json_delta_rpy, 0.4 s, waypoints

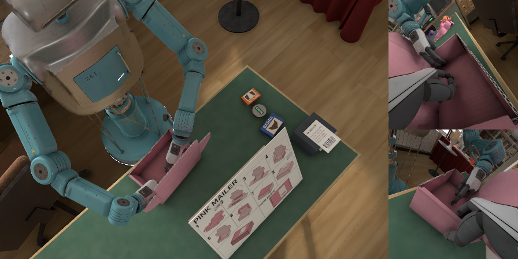R 560 -160 832, -1 -1 -100, -10 100 -1, 16, tips 15 32 123, 21 62 125, 4 63 124. L 517 -2 816, -3 7 -100, -38 92 8, 0, tips 32 -78 95, 29 -110 121, 5 -41 64. Base. Camera 876 -110 1949, -33 20 -92, 68 73 -9

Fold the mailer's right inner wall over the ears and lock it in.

{"right": {"position": {"x": 2.4, "y": -0.5, "z": 5.8}, "rotation": {"roll": 0.2, "pitch": -0.3, "yaw": -0.1}, "grip": 0.00, "thumb": {"thumb_x": 1.9, "thumb_y": 23.9, "thumb_z": -9.8}, "index": {"index_x": -0.5, "index_y": -19.8, "index_z": -8.3}, "middle": {"middle_x": 0.3, "middle_y": -6.5, "middle_z": -3.1}}, "left": {"position": {"x": -1.6, "y": 4.5, "z": -10.3}, "rotation": {"roll": 2.6, "pitch": 0.8, "yaw": 0.2}, "thumb": {"thumb_x": 0.3, "thumb_y": 0.3, "thumb_z": 0.3}, "index": {"index_x": -3.0, "index_y": 9.9, "index_z": 3.0}, "middle": {"middle_x": 0.7, "middle_y": 0.5, "middle_z": 0.1}}, "base": {"forward": -0.1, "left": 0.0, "turn_left": 0.0}}
